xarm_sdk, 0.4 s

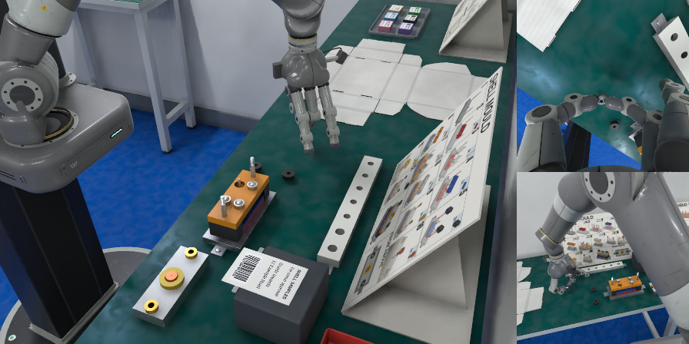R 489 345 74, 3 -2 -100, 71 -70 4, 11, tips 0 -20 158, 30 102 173, 0 14 161, -30 109 169. Camera 870 -525 670, -40 68 -61, 88 47 -5
arm.set_servo_cartesian([489.5, 344.7, 73.6, 177.8, -0.3, 45.5])
arm.set_gripper_position(60)
arm.move_thumb(0.0, -20.2, 158.2)
arm.move_index(30.3, 102.1, 172.7)
arm.move_middle(0.0, 13.8, 160.5)
arm.move_ring(-30.3, 109.1, 169.5)

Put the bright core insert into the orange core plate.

arm.set_servo_cartesian([489.8, 345.0, 87.3, 177.8, -0.2, 45.5])
arm.set_gripper_position(0)
arm.move_thumb(0.0, -17.3, 156.8)
arm.move_index(30.3, 113.2, 165.1)
arm.move_middle(0.0, 11.9, 159.5)
arm.move_ring(-30.3, 118.2, 162.7)
